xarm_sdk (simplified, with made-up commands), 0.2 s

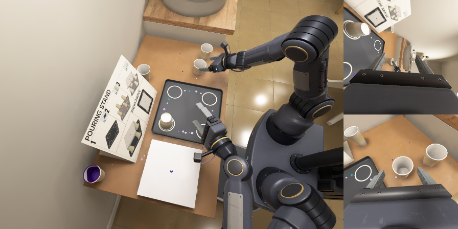R 516 -358 123, 71 -24 -66, -33 -95 -1, 92. L 466 45 291, 71 -65 -27, 10 -28 95, 84. Base. Camera 471 313 838, 14 -39 -91, -93 -37 2
right.set_servo_cartesian([516.0, -358.1, 123.5, -179.3, -48.6, -19.6])
right.set_gripper_position(712)
left.set_servo_cartesian([466.4, 44.8, 291.4, 105.8, -7.7, 45.7])
left.set_gripper_position(646)
base.move(0.0, 0.0, 0.0)

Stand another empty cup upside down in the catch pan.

right.set_servo_cartesian([514.7, -360.7, 123.4, -179.4, -48.6, -20.1])
left.set_servo_cartesian([466.3, 30.8, 296.6, 104.1, -4.9, 45.8])
base.move(0.1, -0.2, 0.0)
